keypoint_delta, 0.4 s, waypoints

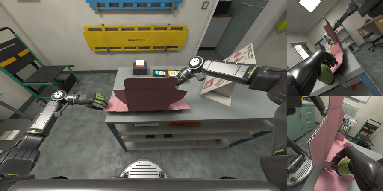R 135 423 344, -7 95 -31, -100 -7 3, 0, tips 13 41 123, 22 52 125, 6 54 125, -10 43 56, -22 42 51. L -246 487 331, 63 77 2, -77 63 -6, 33, tips 15 -22 124, 21 -70 125, 4 -71 125, -12 -71 122, -28 -72 109. Base. Head 0 49. Camera 1382, 0 75 66, 100 0 0

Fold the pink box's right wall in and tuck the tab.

R501500499501500502501500502t507529486i497484492m499486492r500500500l500500500 L500499500502498501496504500t500499500i500500500m500500500r500500500l500499500 B499500500
